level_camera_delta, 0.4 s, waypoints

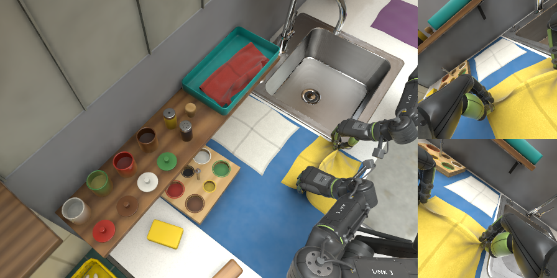R 442 981 512, -13 99 -3, -78 -9 62, 0, tips 14 38 124, 25 45 124, 5 49 126, -12 47 121, -28 49 109. L 322 980 372, -2 99 13, 78 9 -61, 0, tips 15 -34 124, 21 -48 125, 5 -47 125, -12 -47 122, -28 -49 109. Base. Camera 1038, 0 88 48, 100 0 0

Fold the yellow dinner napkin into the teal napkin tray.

R498494500t504526489i494490495m500491495r500500500l500501500 L498492500t503473489i498514493m500506497r500500500l500499500 B500500500
